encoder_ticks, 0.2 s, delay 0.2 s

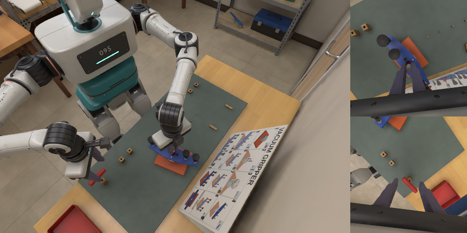R joints 98 56 -83 105 -81 102 1, 439 -270 178, 0 0 -100, 77 -64 0, 60. L joints 97 0 -93 56 -83 92 51, 543 -16 128, 0 0 -100, 8 100 0, 15. Torso joints 336. Base. Camera 774 -196 863, -39 33 -86, 67 74 -2
3168,2680,1103,3246,1122,3208,2058,60,3149,2049,993,2685,1107,3089,2630,15,336,0,0,2048

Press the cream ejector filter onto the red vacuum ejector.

3168,2680,1103,3246,1122,3208,2058,60,3149,2049,993,2685,1106,3089,2630,29,336,0,0,2048
